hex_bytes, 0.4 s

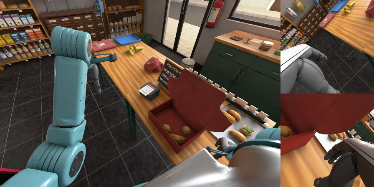R 375 598 188, -2 100 2, 64 0 77, 50, tips 15 14 125, 21 79 125, 4 79 125. L -185 306 364, 0 100 0, 43 0 -90, 96, tips 15 12 123, 21 -106 124, 4 -106 125. Base. Head -26 46. Camera 688, 0 72 70, 100 0 0

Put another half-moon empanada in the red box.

4E2B578E77EC88A94B7B0800800800800800800800800800800800800800800800000800800800800800800800800800800800800800800
